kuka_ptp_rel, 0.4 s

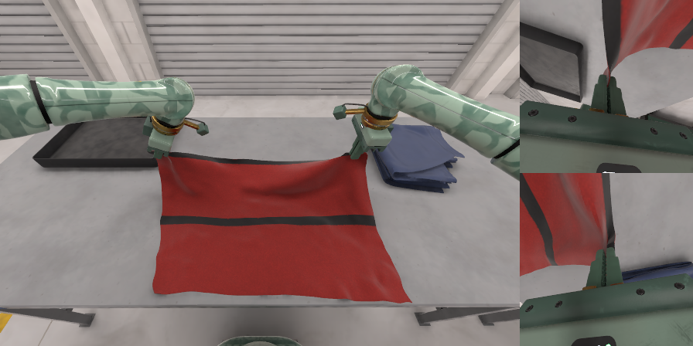R joints 83 43 -74 86 108 -109 -15, 573 -271 953, 13 0 -99, 99 1 13, 3. L joints 104 30 -110 84 112 -116 5, 570 282 959, 11 51 -85, -99 0 -13, 2. Torso joints 317. Base. Head 0 49. Camera 152 0 1350, 66 0 -75, 0 -100 0

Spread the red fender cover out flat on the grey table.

R: PTP_REL {A1 -3.21, A2 -5.16, A3 1.48, A4 -10.17, A5 -7.69, A6 6.54, A7 -8.28}
R: GRIP(5.1)
L: PTP_REL {A1 -5.77, A2 -4.12, A3 2.11, A4 -10.80, A5 -7.62, A6 5.99, A7 -6.73}
L: GRIP(0.0)
